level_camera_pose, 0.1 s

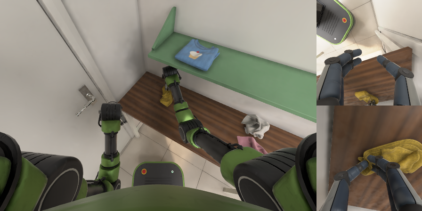R 72 699 586, 0 100 0, -9 0 -100, 0, tips 0 -10 145, 12 4 147, -12 5 147. L -225 654 311, 4 100 7, -55 -4 83, 34, tips 0 26 145, 12 -25 146, -12 -25 146. Base. Camera 1531, 0 85 52, 100 0 0
R518675396500600500491500400000t500500500i500500500m500500500 L444663328504600507445496583034t500500500i500500500m500500500 B500500500

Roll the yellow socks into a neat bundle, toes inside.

R518671395502599511488511401000t500523487i500480490m500482491 Lt500501500
